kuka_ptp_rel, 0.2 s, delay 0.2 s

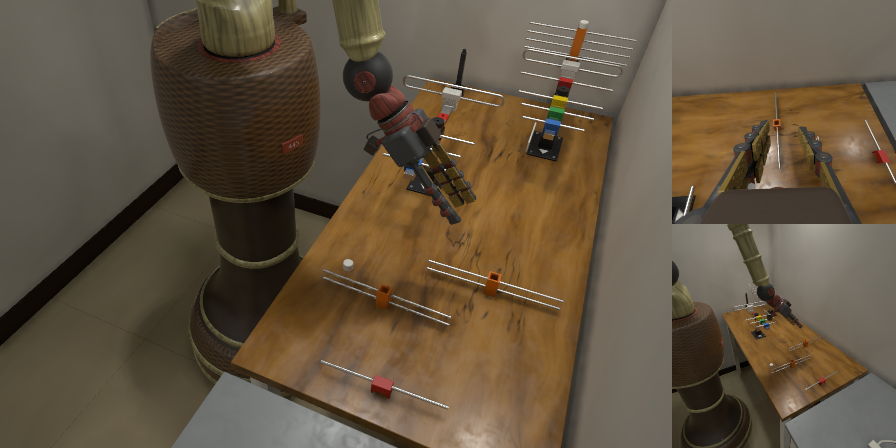R joints 5 9 54 98 -42 -25 20, 630 27 220, 61 23 -76, 34 -94 -1, 46. Torso joints 373. Base. Camera 1010 -637 851, -53 51 -68, 69 72 0

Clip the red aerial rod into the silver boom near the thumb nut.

PTP_REL {A1 6.49, A2 6.45, A3 -1.54, A4 -3.97, A5 -6.90, A6 -2.95, A7 -0.23}
